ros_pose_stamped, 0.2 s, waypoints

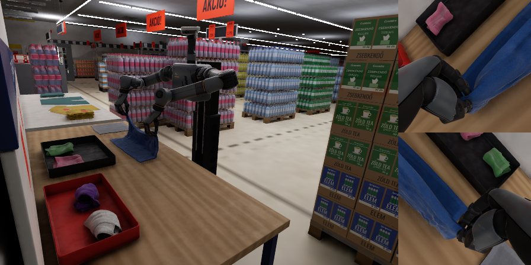R 463 -174 178, -34 -1 -94, 91 26 -33, 0, tips 18 43 122, 24 57 124, 6 56 124, -13 52 121. L 457 229 145, -30 0 -95, -94 19 29, 3, tips 16 -39 122, 25 -58 123, 6 -58 123, -13 -55 121. Base. Camera 1033 1366 537, -59 -75 -29, -79 61 4
right_pose: {position: {x: 0.4626, y: -0.1737, z: 0.1783}, orientation: {x: -0.598, y: -0.783, z: 0.108, w: 0.135}}
right_gripper: {position: 0.0000}
right_thumb: {thumb_x: 0.0176, thumb_y: 0.0428, thumb_z: 0.1216}
right_index: {index_x: 0.0244, index_y: 0.0570, index_z: 0.1243}
right_middle: {middle_x: 0.0056, middle_y: 0.0556, middle_z: 0.1237}
right_ring: {ring_x: -0.0130, ring_y: 0.0523, ring_z: 0.1211}
left_pose: {position: {x: 0.4567, y: 0.2292, z: 0.1450}, orientation: {x: 0.631, y: -0.761, z: -0.096, w: 0.117}}
left_gripper: {position: 0.0026}
left_thumb: {thumb_x: 0.0160, thumb_y: -0.0391, thumb_z: 0.1216}
left_index: {index_x: 0.0245, index_y: -0.0580, index_z: 0.1233}
left_middle: {middle_x: 0.0056, middle_y: -0.0583, middle_z: 0.1235}
left_ring: {ring_x: -0.0133, ring_y: -0.0552, ring_z: 0.1213}
base: {forward: 0.0000, left: 0.0000, turn_left: 0.000}

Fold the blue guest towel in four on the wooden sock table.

right_pose: {position: {x: 0.4712, y: -0.1713, z: 0.1659}, orientation: {x: -0.599, y: -0.776, z: 0.121, w: 0.154}}
right_thumb: {thumb_x: 0.0189, thumb_y: 0.0516, thumb_z: 0.1183}
right_index: {index_x: 0.0235, index_y: 0.0493, index_z: 0.1213}
right_middle: {middle_x: 0.0056, middle_y: 0.0537, middle_z: 0.1229}
right_ring: {ring_x: -0.0132, ring_y: 0.0528, ring_z: 0.1211}
left_pose: {position: {x: 0.4590, y: 0.2308, z: 0.1328}, orientation: {x: 0.637, y: -0.759, z: -0.085, w: 0.103}}
left_gripper: {position: 0.0000}
left_thumb: {thumb_x: 0.0186, thumb_y: -0.0485, thumb_z: 0.1183}
left_index: {index_x: 0.0236, index_y: -0.0523, index_z: 0.1213}
left_middle: {middle_x: 0.0056, middle_y: -0.0569, middle_z: 0.1226}
left_ring: {ring_x: -0.0134, ring_y: -0.0551, ring_z: 0.1213}
base: {forward: -0.0001, left: 0.0000, turn_left: 0.000}
